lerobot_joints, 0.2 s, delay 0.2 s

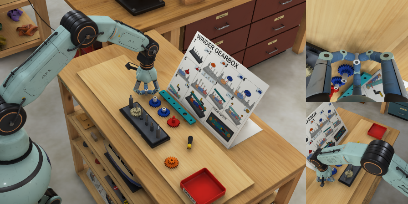R joints 4 44 78 1 50 3, 578 -37 22, -1 0 -100, 99 -13 -1, 11, tips 0 -14 132, 11 6 132, -12 7 132. Torso joints 279. Base. Camera -289 -1022 1222, 49 53 -69, 75 -66 2
{"j1.pos": 3.6, "j2.pos": 44.0, "j3.pos": 78.4, "j4.pos": 0.8, "j5.pos": 50.4, "j6.pos": 3.3, "grip.pos": 8, "thumb_x.pos": 0.0, "thumb_y.pos": -14.2, "thumb_z.pos": 131.8, "index_x.pos": 10.8, "index_y.pos": 6.0, "index_z.pos": 131.6, "middle_x.pos": -12.1, "middle_y.pos": 7.0, "middle_z.pos": 131.7, "t1.pos": 278.7, "forward.pos": 0.0, "left.pos": 0.0, "turn_left.pos": 0.0}

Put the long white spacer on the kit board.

{"j1.pos": 3.6, "j2.pos": 42.7, "j3.pos": 78.4, "j4.pos": 0.8, "j5.pos": 51.8, "j6.pos": 3.3, "grip.pos": 15, "thumb_x.pos": 0.0, "thumb_y.pos": -19.6, "thumb_z.pos": 132.1, "index_x.pos": 15.7, "index_y.pos": 8.7, "index_z.pos": 132.0, "middle_x.pos": -15.9, "middle_y.pos": 8.8, "middle_z.pos": 132.0, "t1.pos": 278.7, "forward.pos": -0.2, "left.pos": 0.1, "turn_left.pos": 0.0}
